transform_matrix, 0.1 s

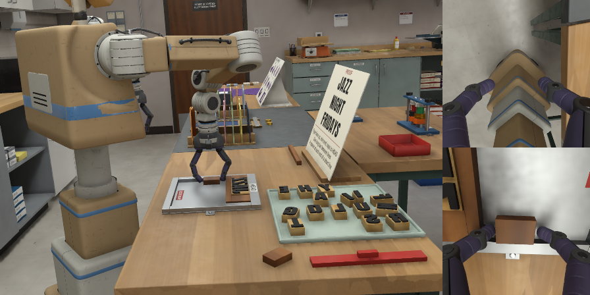R 312 -160 22, 0 0 -100, -80 60 0, 53, tips 0 -35 146, 0 35 146. L 299 300 117, 0 1 -100, 71 -70 0, 56, tips 0 37 146, 0 -36 147. Base. Camera -464 -1304 467, 57 79 -25, 80 -59 -6
right matrix: -0.603 -0.798 0.003 0.312 -0.798 0.603 0.002 -0.160 -0.004 -0.001 -1.000 0.022; gripper: 0.053; thumb: 0.000 -0.035 0.146; index: 0.000 0.035 0.146
left matrix: 0.702 0.712 0.003 0.299 0.712 -0.702 0.006 0.300 0.006 -0.002 -1.000 0.117; gripper: 0.056; thumb: 0.000 0.037 0.146; index: 0.000 -0.036 0.147
base: 0.000 0.000 0.000

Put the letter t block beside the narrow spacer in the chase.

right matrix: -0.610 -0.793 0.003 0.314 -0.793 0.610 0.002 -0.164 -0.004 -0.002 -1.000 0.044; gripper: 0.055; thumb: 0.000 -0.036 0.146
left thumb: 0.000 0.036 0.146
